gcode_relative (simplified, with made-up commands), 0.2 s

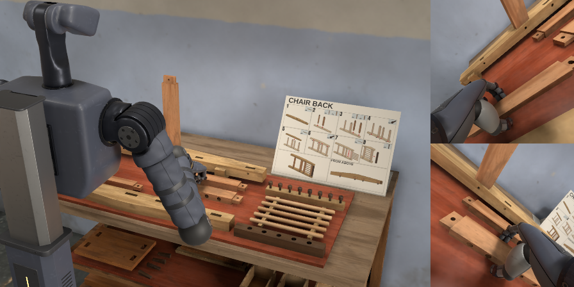R 484 -149 31, 11 0 -99, 99 -1 11, 59, tips 15 10 125, 24 84 126, 6 84 125, -10 40 66, -21 39 60. L 419 202 30, 1 0 -100, -100 0 -1, 44, tips 15 -17 124, 24 -76 125, 7 -76 125, -10 -40 66, -21 -39 60. Base. Camera -985 -917 1000, 82 38 -43, 41 -91 -1

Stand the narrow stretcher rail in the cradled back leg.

T1 G91 G1 X0.0 Y0.0 Z0.0 A0.0 B0.0 C0.0 S35.6
T1 M100 (thumb) 0.0 9.1 0.0
T1 M100 (index) 0.0 -9.5 0.0
T1 M100 (middle) 0.0 -9.5 0.0
T2 G91 G1 X0.0 Y0.0 Z0.0 A0.0 B0.0 C0.0 S22.2
T2 M100 (thumb) 0.0 -9.0 0.0
T2 M100 (index) 0.0 8.5 0.0
T2 M100 (middle) 0.0 9.1 0.0
